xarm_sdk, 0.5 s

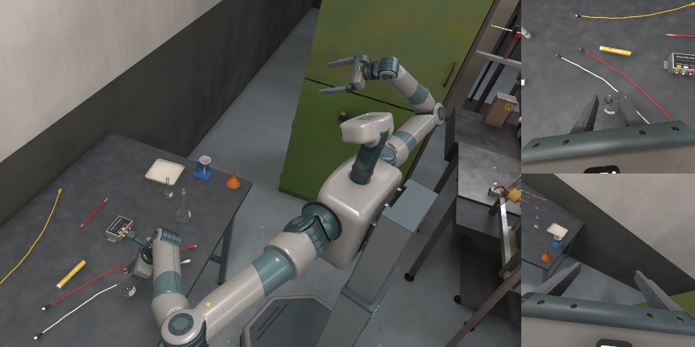R 438 -448 501, 85 8 -52, 34 -84 43, 128. L 512 550 95, 44 30 -85, 57 -82 0, 46. Base. Camera -199 1016 1335, 38 -64 -67, -78 -60 14
right.set_servo_cartesian([437.8, -447.8, 500.7, 140.4, -47.5, 53.5])
right.set_gripper_position(850)
left.set_servo_cartesian([512.3, 549.6, 95.5, 179.7, -32.3, 35.1])
left.set_gripper_position(306)
base.move(0.0, 0.0, 0.0)

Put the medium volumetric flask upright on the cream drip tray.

right.set_servo_cartesian([437.9, -447.9, 500.6, 140.4, -47.5, 53.5])
left.set_servo_cartesian([512.3, 549.6, 94.8, 179.7, -32.3, 35.1])
left.set_gripper_position(173)
base.move(0.0, -0.1, 0.0)
